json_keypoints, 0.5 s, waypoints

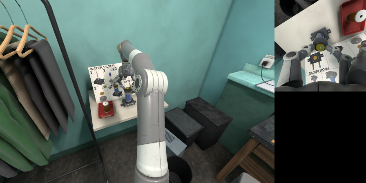R 606 -319 160, 0 0 -100, 70 71 0, 35, tips 0 -30 176, 30 124 157, 0 28 178, -30 124 157. Base. Head -41 33. Camera 7 98 601, 63 -54 -55, -65 -76 0
{"arm": {"points": [605.3, -319.6, 280.5, 586.1, -339.1, 160.4, 624.9, -299.9, 160.5], "thumb": [0.0, -30.4, 176.0], "index": [30.3, 124.5, 156.9], "middle": [0.0, 28.0, 178.2], "ring": [-30.3, 124.5, 156.9]}, "base": [0.0, 0.0, 0.000], "head": [-0.709, 0.585]}

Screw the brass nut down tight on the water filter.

{"arm": {"points": [605.2, -319.2, 280.7, 607.4, -342.4, 160.7, 603.5, -295.9, 160.7], "thumb": [0.0, -27.0, 176.0], "index": [30.3, 124.3, 157.0], "middle": [0.0, 24.4, 178.2], "ring": [-30.3, 124.6, 156.8]}, "head": [-0.707, 0.584]}
